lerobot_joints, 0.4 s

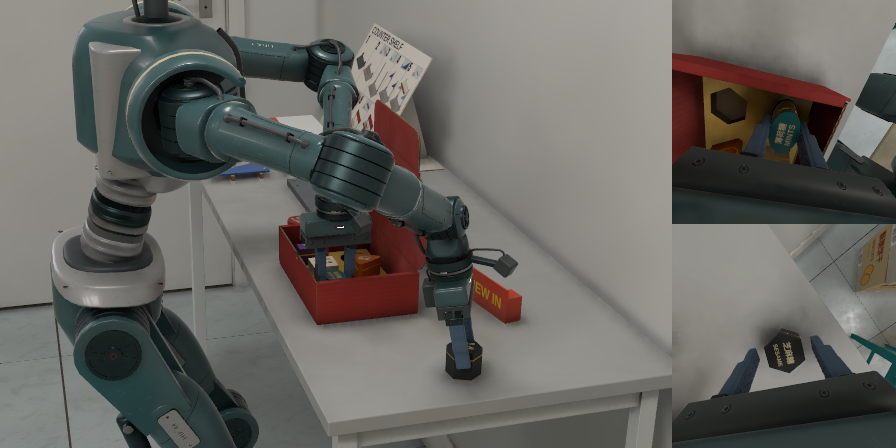R joints 94 64 -123 111 -112 59 -100, 429 -334 822, 18 -9 -98, -42 -91 0, 72. L joints 84 0 -109 103 79 -72 16, 299 -69 829, 0 0 -100, -100 -1 0, 35. Torso joints 395. Base. Camera -152 -1730 1594, 25 90 -36, 97 -26 1
{"right_j1.pos": 94.0, "right_j2.pos": 63.8, "right_j3.pos": -123.1, "right_j4.pos": 110.5, "right_j5.pos": -112.4, "right_j6.pos": 59.2, "right_j7.pos": -100.1, "right_grip.pos": 66, "left_j1.pos": 83.7, "left_j2.pos": 0.4, "left_j3.pos": -109.4, "left_j4.pos": 103.4, "left_j5.pos": 78.9, "left_j6.pos": -72.5, "left_j7.pos": 16.3, "left_grip.pos": 32, "t1.pos": 395.3, "forward.pos": 0.0, "left.pos": 0.0, "turn_left.pos": 0.0}

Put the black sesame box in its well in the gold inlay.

{"right_j1.pos": 92.9, "right_j2.pos": 63.4, "right_j3.pos": -123.3, "right_j4.pos": 109.8, "right_j5.pos": -113.2, "right_j6.pos": 58.2, "right_j7.pos": -99.7, "right_grip.pos": 40, "left_j1.pos": 82.3, "left_j2.pos": 0.1, "left_j3.pos": -110.5, "left_j4.pos": 102.2, "left_j5.pos": 77.5, "left_j6.pos": -71.5, "left_j7.pos": 16.0, "left_grip.pos": 29, "t1.pos": 395.3, "forward.pos": -0.3, "left.pos": 0.1, "turn_left.pos": 0.0}
